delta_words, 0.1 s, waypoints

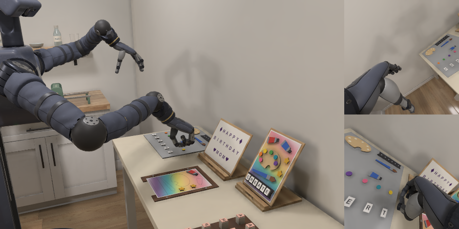R 27 464 1090, 0 100 0, 98 0 20, 0, tips 17 41 107, 19 52 108, 7 43 74, -10 40 66, -21 39 59. L -208 215 1455, 0 100 0, -95 0 -30, 96, tips 15 12 123, 21 -106 124, 4 -106 125, -13 -107 122, -28 -104 102. Camera 495, -1 29 96, 100 4 0

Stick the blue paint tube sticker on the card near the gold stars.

R up 8 away 10 tipaway 0t500495500i500505499m500500499r500500498l500500498 L near 1
